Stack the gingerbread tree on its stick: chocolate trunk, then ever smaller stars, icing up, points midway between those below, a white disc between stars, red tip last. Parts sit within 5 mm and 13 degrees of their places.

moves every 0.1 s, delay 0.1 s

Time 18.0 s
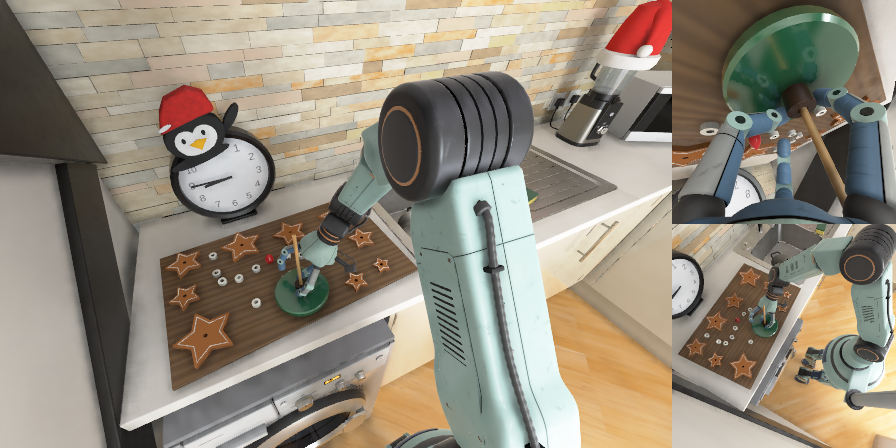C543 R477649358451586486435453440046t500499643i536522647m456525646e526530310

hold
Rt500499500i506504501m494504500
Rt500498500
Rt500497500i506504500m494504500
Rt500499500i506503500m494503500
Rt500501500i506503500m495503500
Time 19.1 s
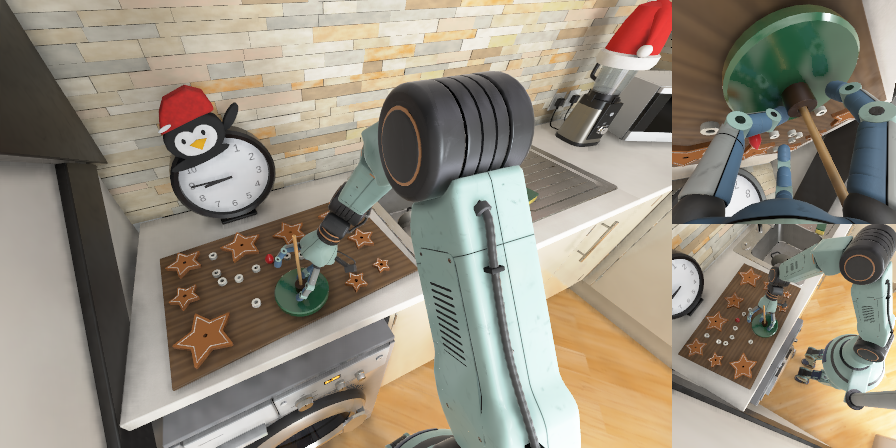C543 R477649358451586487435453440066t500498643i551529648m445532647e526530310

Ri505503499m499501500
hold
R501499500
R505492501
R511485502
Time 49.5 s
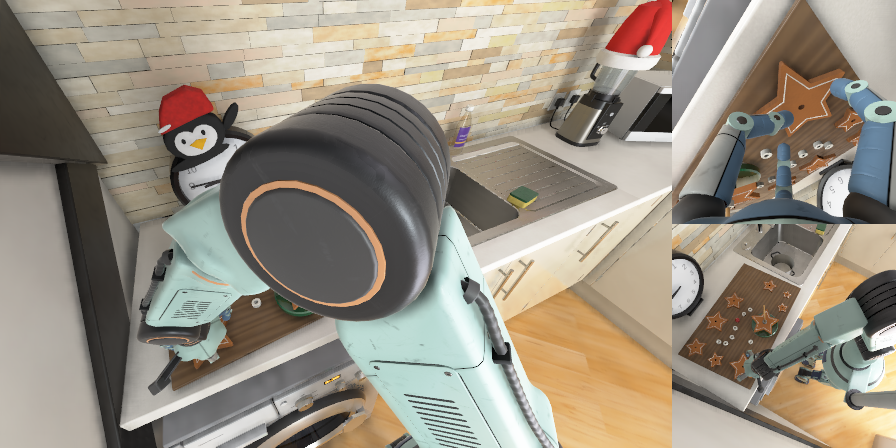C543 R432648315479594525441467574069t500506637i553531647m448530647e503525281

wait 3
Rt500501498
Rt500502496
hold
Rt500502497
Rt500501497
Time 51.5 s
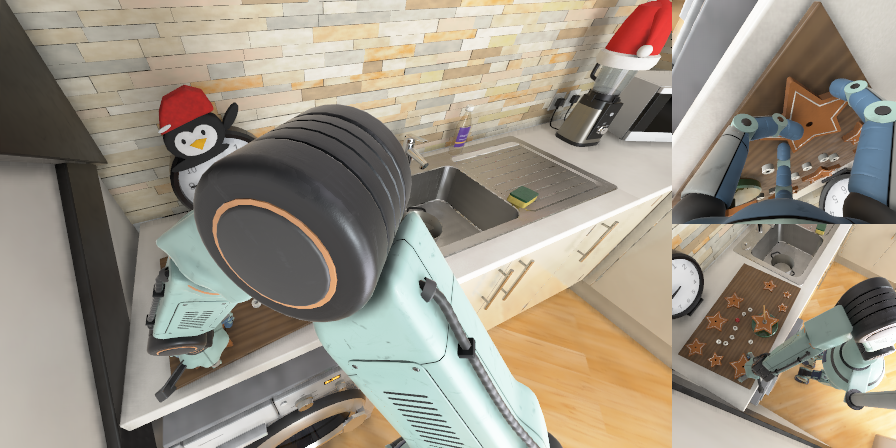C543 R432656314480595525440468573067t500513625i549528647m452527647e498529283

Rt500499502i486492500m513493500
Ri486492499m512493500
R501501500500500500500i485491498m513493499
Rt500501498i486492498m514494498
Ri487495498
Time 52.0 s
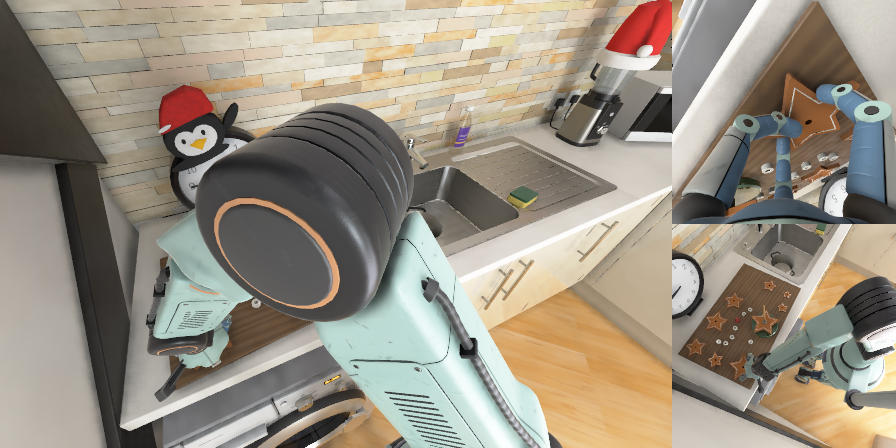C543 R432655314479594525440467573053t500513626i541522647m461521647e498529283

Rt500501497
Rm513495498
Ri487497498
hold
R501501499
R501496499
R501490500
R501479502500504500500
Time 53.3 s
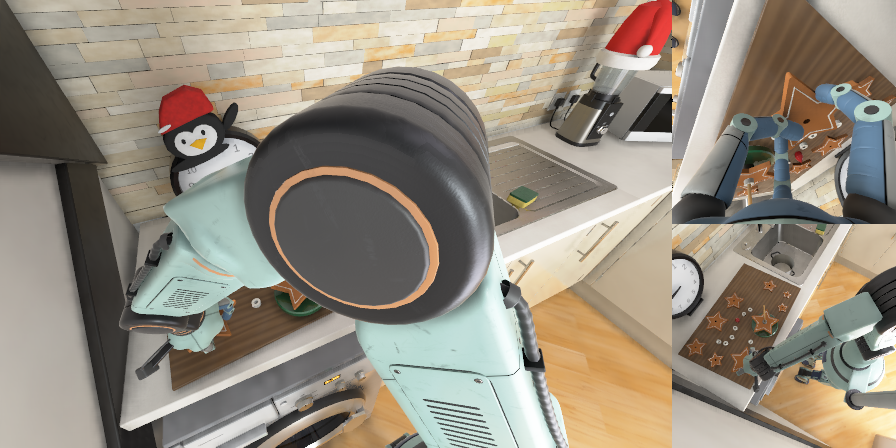C543 R435637318486595529460467586052t500514624i541521647m461518647e508522279

R508471509500519500500
R508471509500519500500
R508472508500519499500
R508472509500519499500
R507472509500519500500
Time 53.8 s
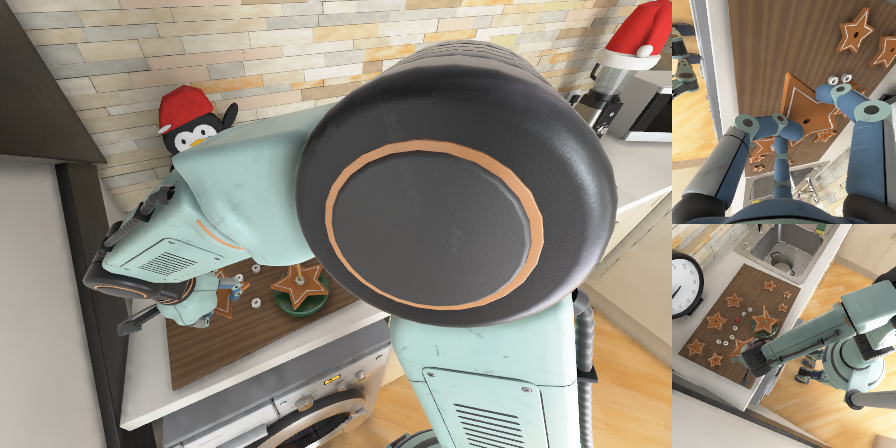C543 R440621323498595532493468595052t500514624i541521647m461518647e514519278

R507472509501519500500
R508472509501519499500
R509474510500519499500
R509476511500519500500
R510478512500519500500
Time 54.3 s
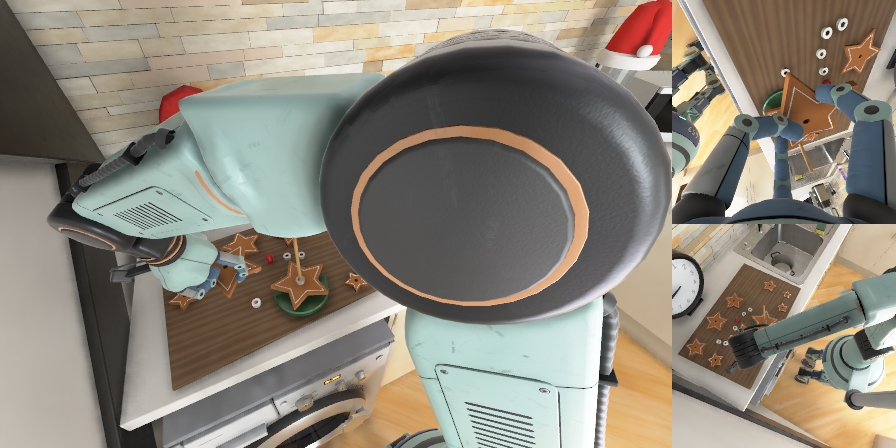C543 R444608328508595531524468592052t500514624i541521647m461518647e515519277

R511481513500519499500
R511484514500518499500
R513487515501518500500
R514489516501519500500
R515491517500519499500
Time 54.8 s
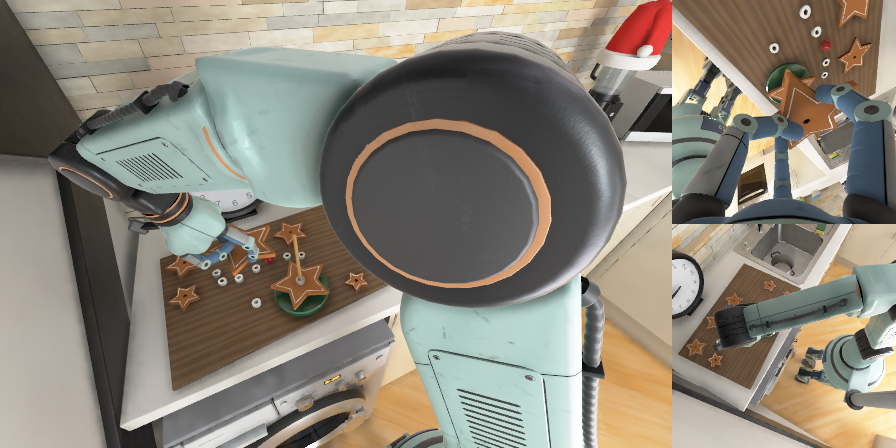C543 R451599335518595526555468577052t500514624i541521647m461518647e516519280

R516494518500519499500
R517497519501519500500
R518499519501519500500
R519502521500519500500
R519504522500519499500
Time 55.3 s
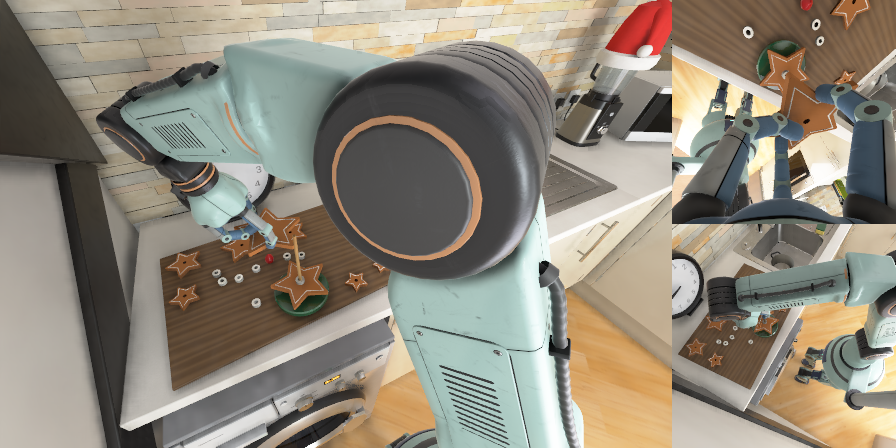C543 R462597347527595517581468550052t500514624i541521647m461518647e515521286

R520506523500519499500
R520506523500519500500
R519506521501517500500
R516505518501515499500
R509502510500509499500
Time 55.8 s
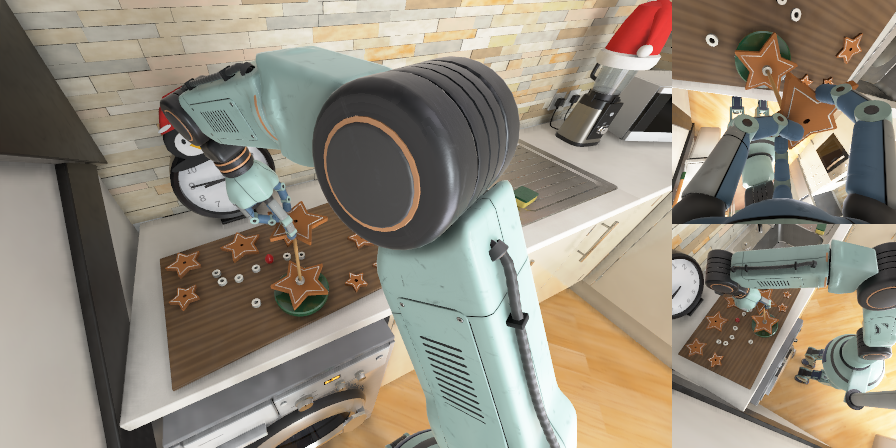C543 R471600357531595508592468523052t500514624i541521647m461518647e514524292

R503501503
hold
hold
R497500493500498500500
R493501486500497500500
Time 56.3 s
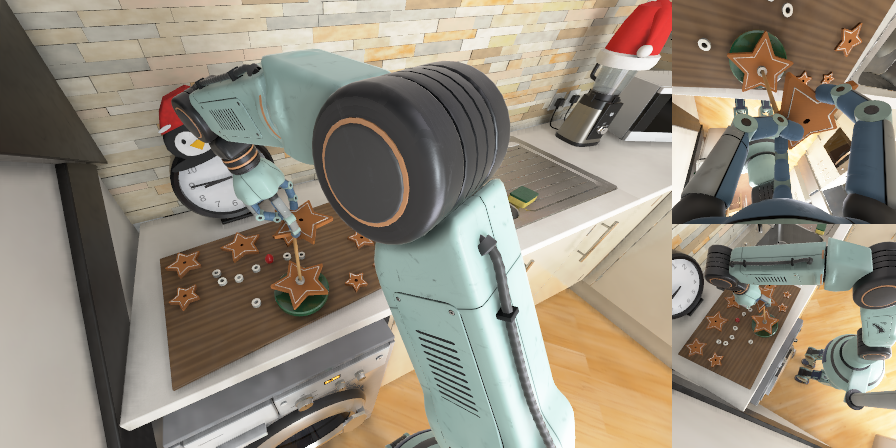C543 R473600358532594506593467519052t500514624i541521647m461518647e514525293

R492501481
R493501482500498499500
R496502490
R498506497
R499508500
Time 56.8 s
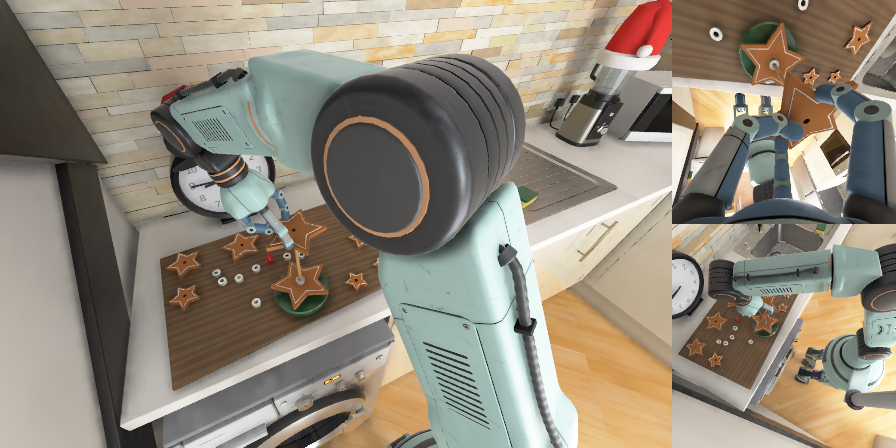C543 R470602351533594507592466522052t500513624i541521647m461518647e514524291

R500511500
R500518500
R500527500
R500535500
R500540500
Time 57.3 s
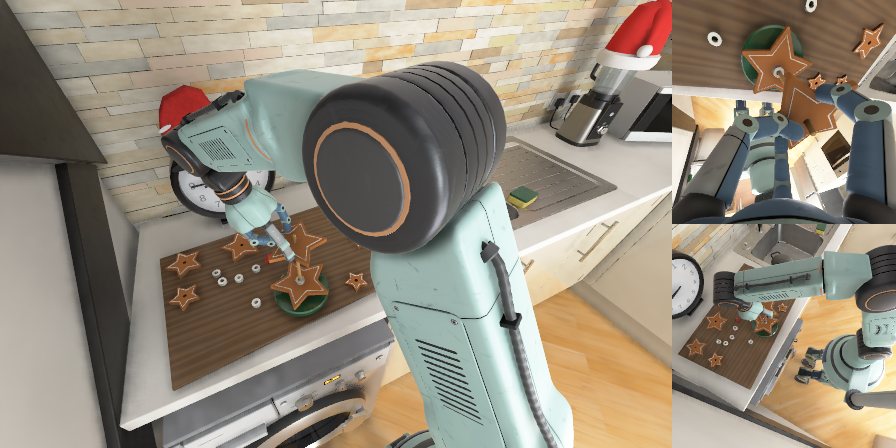C543 R470612351533594507592466522052t500514624i541521647m461518647e512525292

R500542500
R500542500
R500539501
R500535501
R500526500
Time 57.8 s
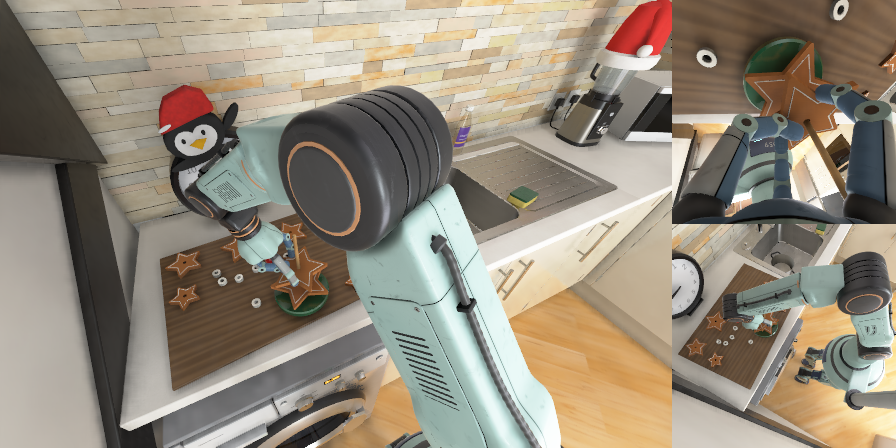C543 R470634351533594507592466522052t500514624i541521647m461518647e507530297

R500515500
R500507500
hold
hold
hold
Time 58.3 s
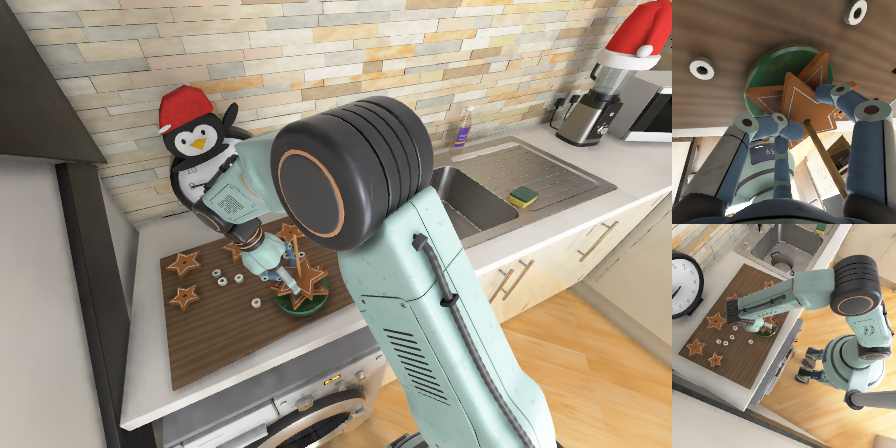C543 R470640351533594507592467522052t500513624i541521647m461518647e505533299

Rt500500499i512507500m486508500
Ri515509499m485509500
Ri515509499m485509499
Ri507505499m491506499
Ri498500500m501502499
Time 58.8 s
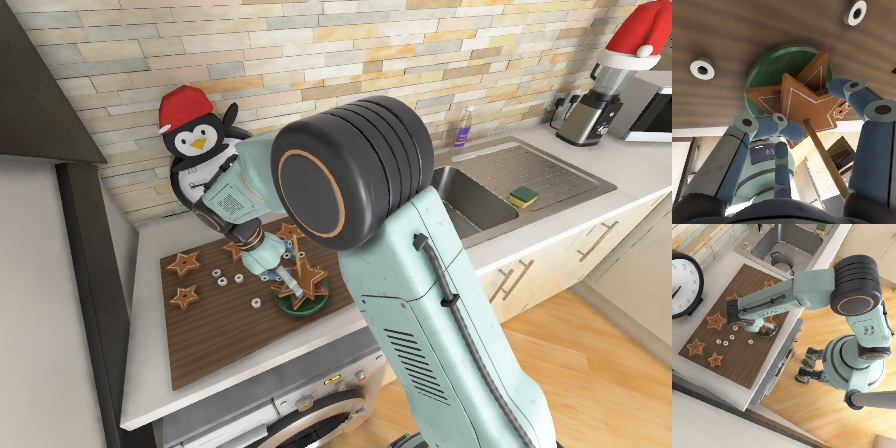C543 R470640351533594507592467522074t500514623i555530646m446527647e505532299

Rt500500501i495498501m504501500
Ri494498501m505500500
Rt500500501i496499500
Rt500500501m502500500
hold
Rt500500502
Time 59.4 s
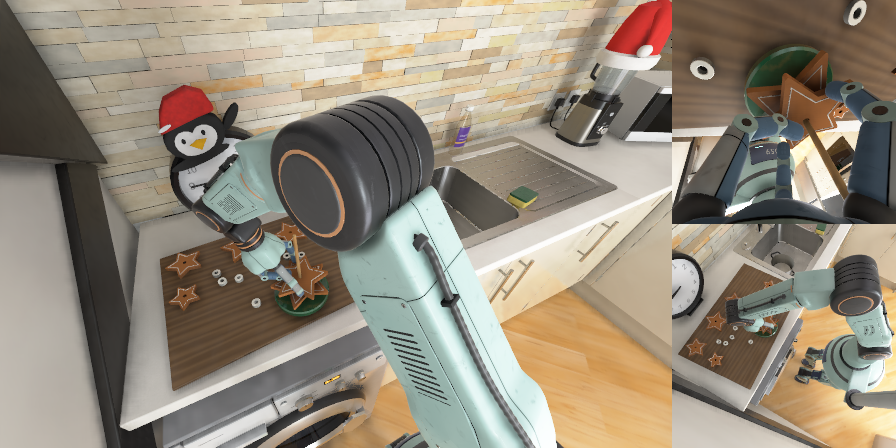C543 R470640351533594507592467522068t500513626i548528646m451528647e505532299

Rt500499502
R499499499
R495492498t500499502
R488485497t500500501
R473486491499499498500t500501498
R460494485498498495500
R458510480496496490500
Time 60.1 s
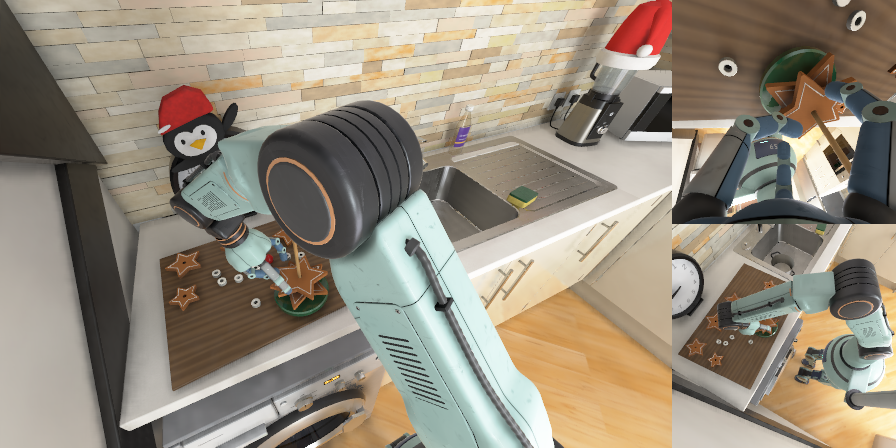C543 R459635347536593506590464524068t500513626i548528646m451528647e499535298

R464523478495494486500t500500498
R478529483496495488500t500500499
R491526490497497491500
R498516496
R500505499500499499500
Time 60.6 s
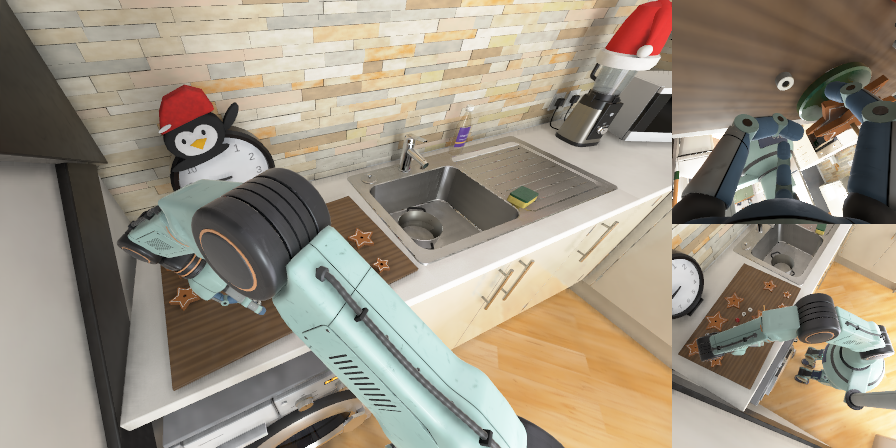C543 R449646339552585504580449532068t500514624i548528646m451528647e484550300

Rt500500501
hold
Rt500495506i491494500
Rt500486513i487492500
Ri487493500
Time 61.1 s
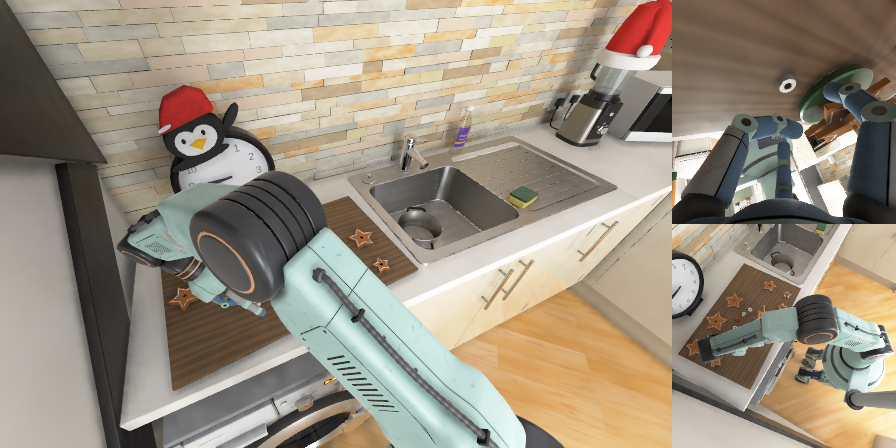C543 R449647339552585505580449533063t500511628i545526647m451528647e483551299

Rt500490509i492496500
Rt500496505i496498500
Rt500498503
Rt500498503
Rt500498503
Rt500496504
